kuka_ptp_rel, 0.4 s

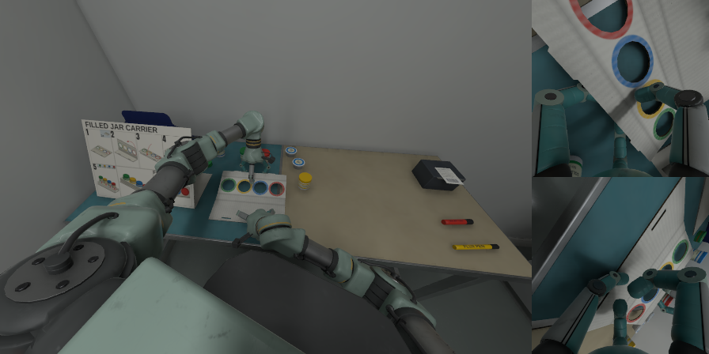R joints 43 -3 -80 107 49 -98 90, 373 222 10, 38 51 -77, 70 38 60, 13, tips 0 6 143, 16 10 108, -16 9 109. L joints 67 34 -64 57 124 -129 86, 549 316 21, -27 -10 -96, -90 -33 29, 44, tips 0 30 133, 26 -14 132, -26 -15 133. Torso joints 347. Base. Head 26 46. Camera 96 36 582, 62 31 -72, 44 -90 0

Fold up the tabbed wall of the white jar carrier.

R: GRIP(28.6)
L: PTP_REL {A1 -5.17, A2 7.22, A3 2.22, A4 21.73, A5 -15.50, A6 11.13, A7 5.42}
L: SET_index({index_x 0.1, index_y -0.7, index_z 1.2})
L: SET_middle({middle_x -0.9, middle_y 0.9, middle_z -0.1})
